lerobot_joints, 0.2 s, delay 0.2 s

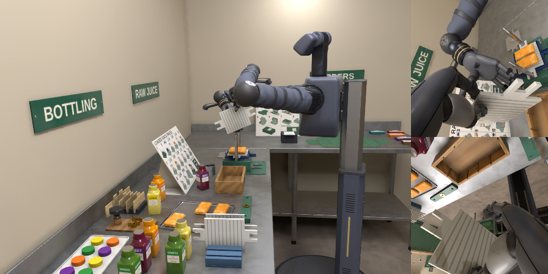R joints 86 13 -85 70 143 -84 120, 452 121 1156, -56 83 4, -31 -16 -94, 96, tips 15 -23 116, 21 118 117, 4 118 118, -13 118 115, -28 115 94. L joints 107 61 -77 137 82 -70 25, 421 138 1208, 29 10 -95, -61 79 -11, 0, tips 13 -39 124, 22 -52 125, 10 -55 125, -10 -43 56, -22 -42 51. Torso joints 759. Base. Camera -156 1631 1414, 44 -87 -21, -90 -44 -5
{"right_j1.pos": 86.2, "right_j2.pos": 13.0, "right_j3.pos": -85.3, "right_j4.pos": 70.1, "right_j5.pos": 142.8, "right_j6.pos": -84.1, "right_j7.pos": 120.4, "right_grip.pos": 100, "right_thumb_x.pos": 14.9, "right_thumb_y.pos": -23.4, "right_thumb_z.pos": 115.9, "right_index_x.pos": 21.4, "right_index_y.pos": 117.6, "right_index_z.pos": 116.7, "right_middle_x.pos": 3.7, "right_middle_y.pos": 117.7, "right_middle_z.pos": 117.9, "right_ring_x.pos": -12.9, "right_ring_y.pos": 118.0, "right_ring_z.pos": 114.6, "right_little_x.pos": -28.2, "right_little_y.pos": 115.5, "right_little_z.pos": 93.6, "left_j1.pos": 106.5, "left_j2.pos": 60.6, "left_j3.pos": -77.3, "left_j4.pos": 136.7, "left_j5.pos": 82.4, "left_j6.pos": -70.2, "left_j7.pos": 25.2, "left_grip.pos": 0, "left_thumb_x.pos": 13.2, "left_thumb_y.pos": -39.1, "left_thumb_z.pos": 123.7, "left_index_x.pos": 22.2, "left_index_y.pos": -52.3, "left_index_z.pos": 125.4, "left_middle_x.pos": 9.6, "left_middle_y.pos": -55.0, "left_middle_z.pos": 125.3, "left_ring_x.pos": -10.3, "left_ring_y.pos": -42.7, "left_ring_z.pos": 55.8, "left_little_x.pos": -22.0, "left_little_y.pos": -41.5, "left_little_z.pos": 50.8, "t1.pos": 759.0, "forward.pos": 0.0, "left.pos": 0.0, "turn_left.pos": 0.0}

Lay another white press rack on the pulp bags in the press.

{"right_j1.pos": 83.4, "right_j2.pos": 13.3, "right_j3.pos": -84.0, "right_j4.pos": 76.9, "right_j5.pos": 142.8, "right_j6.pos": -74.9, "right_j7.pos": 126.0, "right_grip.pos": 100, "right_thumb_x.pos": 14.9, "right_thumb_y.pos": -23.6, "right_thumb_z.pos": 115.9, "right_index_x.pos": 21.4, "right_index_y.pos": 118.3, "right_index_z.pos": 116.4, "right_middle_x.pos": 3.7, "right_middle_y.pos": 117.6, "right_middle_z.pos": 117.9, "right_ring_x.pos": -13.0, "right_ring_y.pos": 118.1, "right_ring_z.pos": 114.5, "right_little_x.pos": -28.2, "right_little_y.pos": 115.5, "right_little_z.pos": 93.6, "left_j1.pos": 107.9, "left_j2.pos": 60.7, "left_j3.pos": -78.7, "left_j4.pos": 136.6, "left_j5.pos": 82.6, "left_j6.pos": -69.6, "left_j7.pos": 25.2, "left_grip.pos": 0, "left_thumb_x.pos": 21.2, "left_thumb_y.pos": -72.1, "left_thumb_z.pos": 106.7, "left_index_x.pos": 19.1, "left_index_y.pos": -34.1, "left_index_z.pos": 116.5, "left_middle_x.pos": 4.7, "left_middle_y.pos": -38.0, "left_middle_z.pos": 115.3, "left_ring_x.pos": -10.7, "left_ring_y.pos": -42.2, "left_ring_z.pos": 56.1, "left_little_x.pos": -21.6, "left_little_y.pos": -41.5, "left_little_z.pos": 50.9, "t1.pos": 758.6, "forward.pos": 0.0, "left.pos": 0.0, "turn_left.pos": 0.0}
